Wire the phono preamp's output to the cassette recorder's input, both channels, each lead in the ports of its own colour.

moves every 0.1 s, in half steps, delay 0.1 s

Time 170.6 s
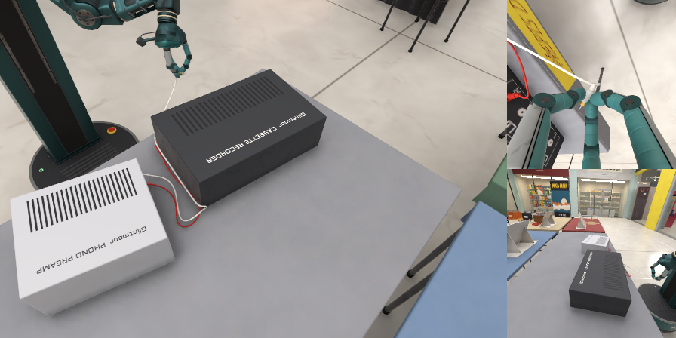C552 R446673488516598485522511597004t500482652i506503648m494503648e378635508

hold
hold
hold
hold
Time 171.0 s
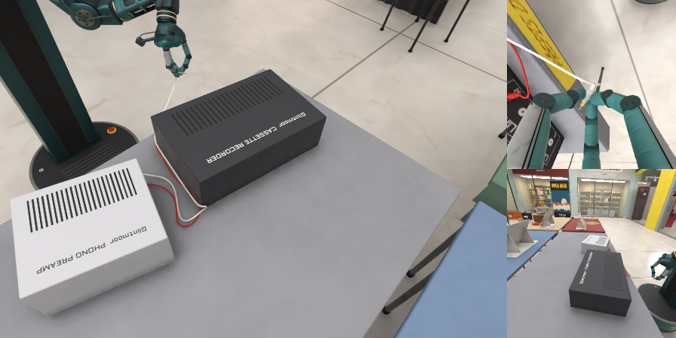C552 R446672488516598485522511597004t500482652i506503648m494503648e377635508

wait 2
B507500503
B521500508
B536500513
B548501517
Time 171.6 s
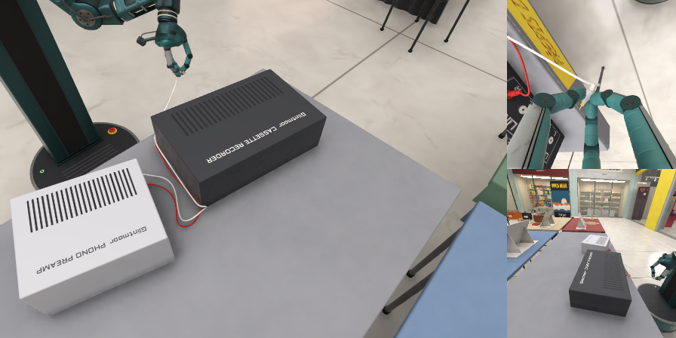C552 R448672488517597485521511597004t500482652i506503648m494503648e380635506

B556501521
R504502499 B559501521
B557501520
B549501518
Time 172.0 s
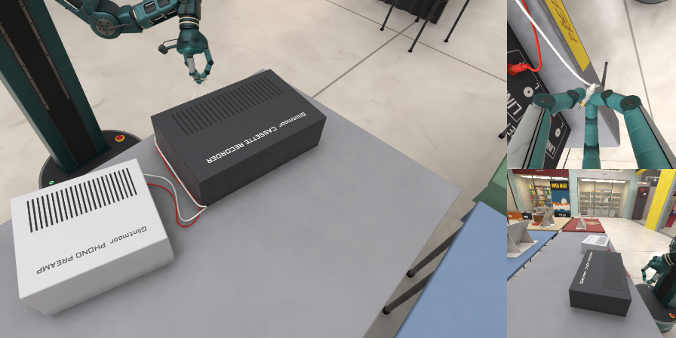C552 R468673480517598486515511598004t500482652i506503648m494503648e397635495

B537501514
R496498501 B523500507
hold
hold
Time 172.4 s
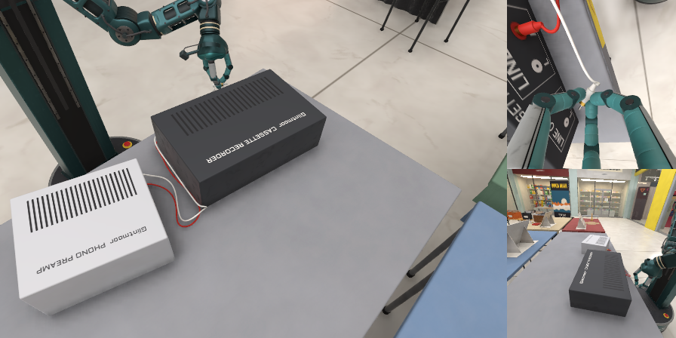C552 R482673476517598487511511599004t500482652i506503648m494503648e411635488

hold
hold
hold
hold
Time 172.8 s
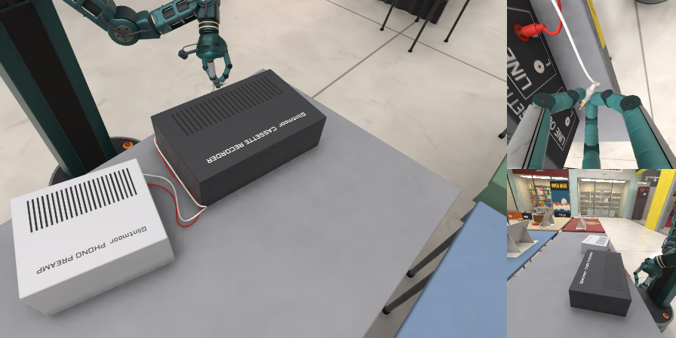C552 R481672476518598487511511599004t500482652i506503648m494503648e410635488

hold
hold
hold
hold
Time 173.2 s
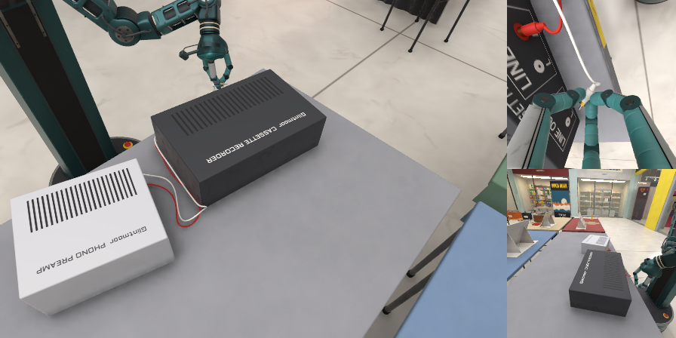C552 R481672476518598487511511599004t500482652i506503648m494503648e411635488

hold
R515518504504502507500
R526534509509504513500
R519538497512510518500
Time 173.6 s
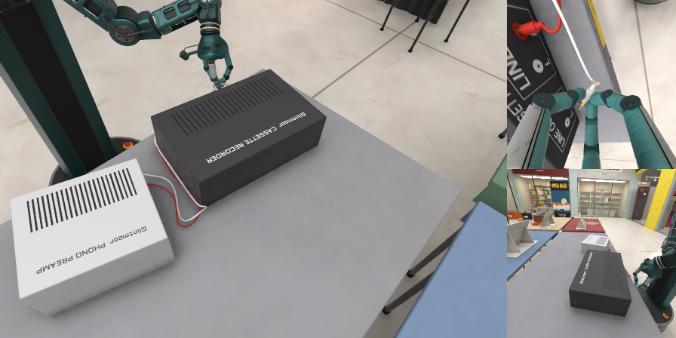C552 R482674476516598488511510599004t500482652i506503648m494503648e412634488

R507534481513516520500
R496526476515520514500
R489522481513522508500
R491528490508516504500
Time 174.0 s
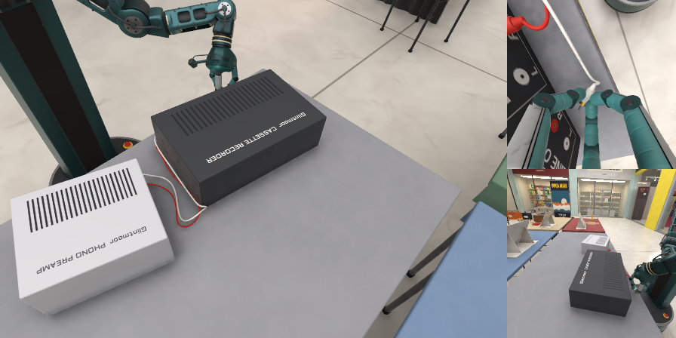C552 R484681474502600496521503598004t500482652i506503648m494503648e421626485

R496534498
R501526502
hold
hold
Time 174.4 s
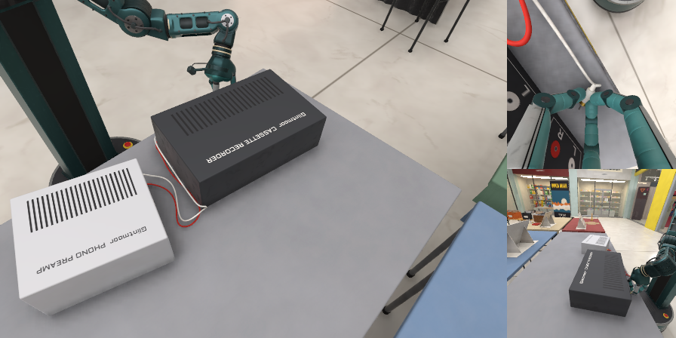C552 R483687473500600500528500596004t500482652i506503648m494503648e422625484

hold
Rt500532480i475485476m525485476
Rt500520490i488493490m512493490
Rt500504498i505503501m495503501
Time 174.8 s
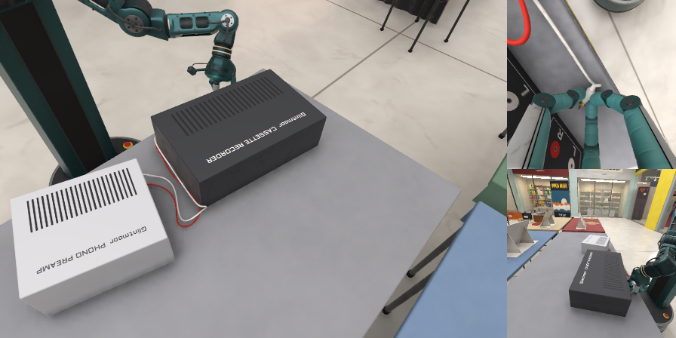C552 R483687473500600500528500596004t500482652i506503648m494503648e422624484

Rt500498500i512507504m488507504
Rt500498500i513508505m487508505
Rt500498500i513507505m488507504
Ri505503502m496502501
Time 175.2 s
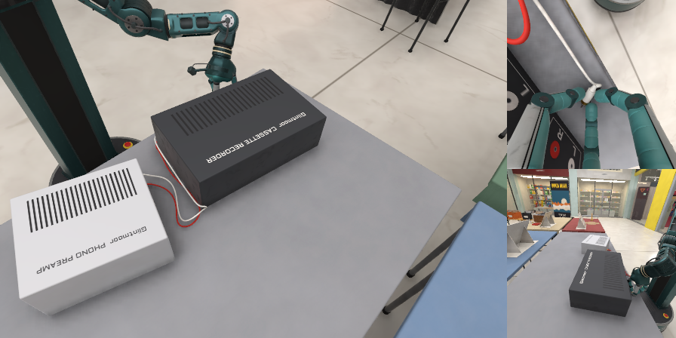C552 R483687473500600500528500596019t500480652i515509651m485509652e422624484

Ri500500501
Ri498499499m502499499
Ri498499499
hold
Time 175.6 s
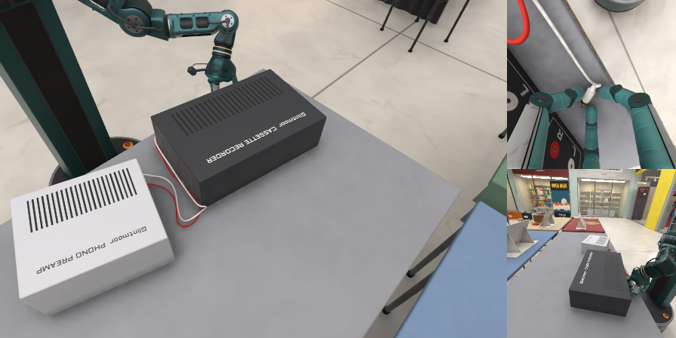C552 R483687473500600500528500596026t500479652i519511653m481511652e422625484

hold
hold
R499498498
hold
hold
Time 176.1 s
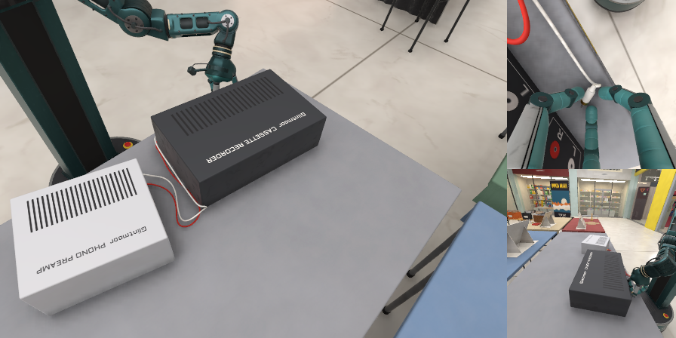C552 R483687473500600500528500596025t500479652i518510652m482511652e422625484

hold
hold
R500476500499496498500t500501500
R499454503495490496500t500507497i492495496m508495496
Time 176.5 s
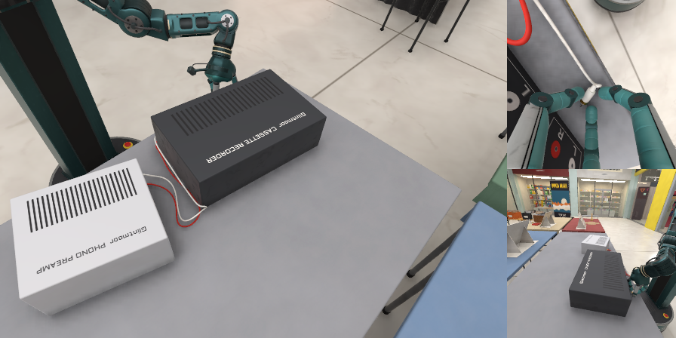C552 R483687473500600500528500596025t500479652i518510652m482511652e422625483

R499460506489480495500t500502500i498499500m501499500
R496480508484472494500t500504499i494497498m505497498
R494492509482470491500t500512495i486492492m514492492
R492492510482470491500t500501500i499500500m501500500
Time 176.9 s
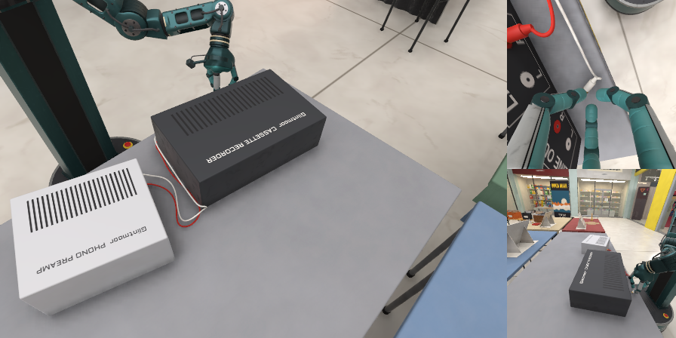C552 R483680474504600493515506599017t500483652i514508651m485508651e418629486

R490492507482470491500t500495502i506503503m495503503
R489494505483468490500m492505505
R486496505483468490500
R486496505482468491500i502501501
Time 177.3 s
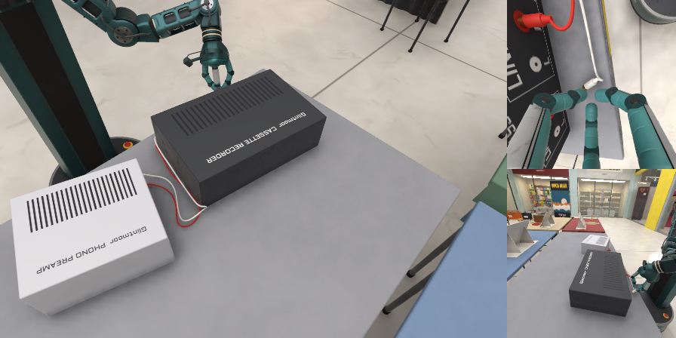C552 R481678475514597482493519598016t500483652i514508651m486508651e408637488

R486498505482470491500
R485498503482470491500
R485496503482468491500
R484496501482468491500
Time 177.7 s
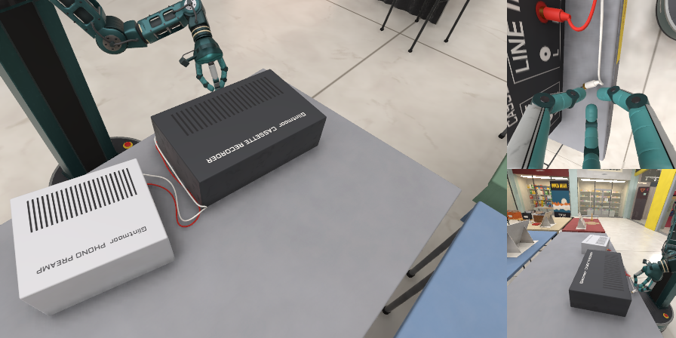C552 R478677476526593474473533591019t500482652i516509652m485509652e397644488

R482498502483470492500
R482498502483470492500
R484498501482468491500
R484498501482468491500
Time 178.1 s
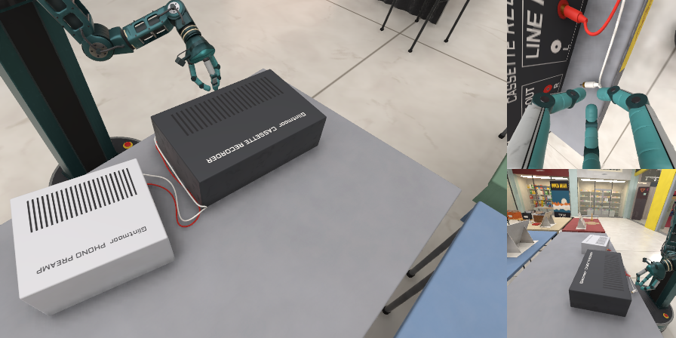C552 R475676476538588470456546577019t500482652i516509652m485509652e385650486

R484498501482470491500
R486498500482470491500
R486498500482468491500
R486498500483468492500
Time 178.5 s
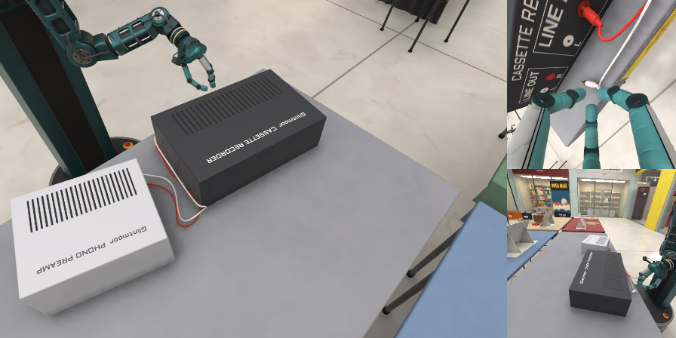C552 R472676476550580468444559558019t500482652i516509652m485509652e373653483

R487500499483470492500
R492502498482470491500
R504510495484474491500
R514518493489480495500
